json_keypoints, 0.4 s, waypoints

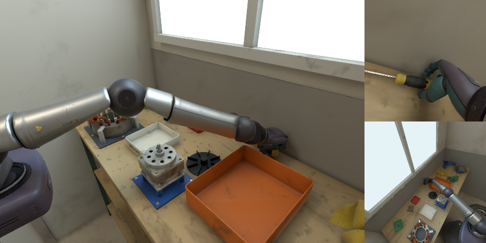R 841 -293 853, 34 1 -94, 90 -28 32, 44, tips 16 19 124, 21 75 125, 6 81 125, -10 40 66, -21 39 60. Base. Camera 208 -580 1360, 52 68 -51, 78 -63 -5
{"arm": {"points": [800.3, -294.1, 965.8, 811.6, -284.1, 842.5, 869.7, -302.2, 863.2], "thumb": [15.8, 18.5, 124.3], "index": [21.0, 75.1, 125.2], "middle": [6.3, 80.6, 124.9], "ring": [-9.9, 40.4, 66.5], "little": [-21.4, 39.4, 60.0]}, "base": [0.0, 0.0, 0.000]}

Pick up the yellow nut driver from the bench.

{"arm": {"points": [803.5, -293.4, 956.6, 815.6, -283.7, 833.4, 873.2, -302.6, 854.2], "thumb": [16.0, 18.8, 124.3], "index": [21.4, 74.9, 125.2], "middle": [6.1, 79.7, 125.1], "little": [-21.0, 39.7, 58.5]}, "base": [0.0, 0.6, 0.000]}
